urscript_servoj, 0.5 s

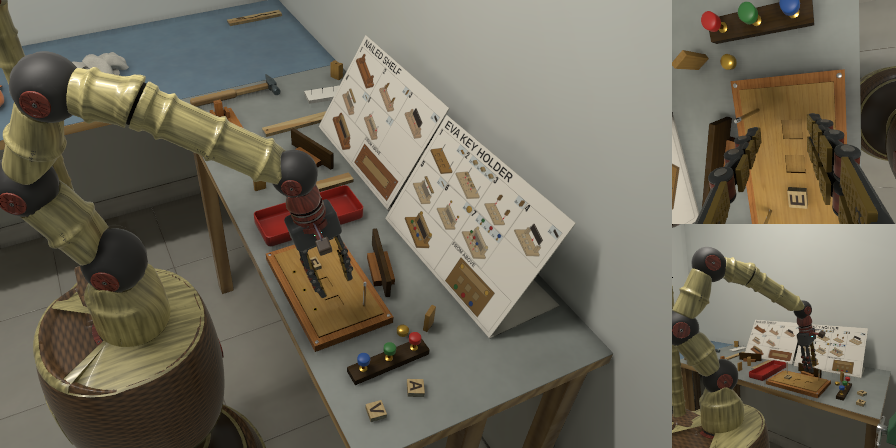R joints 27 -32 49 101 2 48 -115, 422 -192 127, 22 -8 -97, -97 5 -22, 50. Torso joints 104. Base. Camera 70 -986 1073, 30 67 -68, 91 -42 0
servoj([0.4754, -0.5554, 0.8562, 1.7633, 0.0368, 0.8424, -2.0077])
rq_move(158)
set_torso([0.104])
set_base([0.000, 0.000, 0.0000])

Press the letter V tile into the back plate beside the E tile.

servoj([0.7455, -0.2993, 0.8138, 1.5466, 0.0127, 0.9086, -2.2085])
set_base([0.000, 0.000, -0.0003])
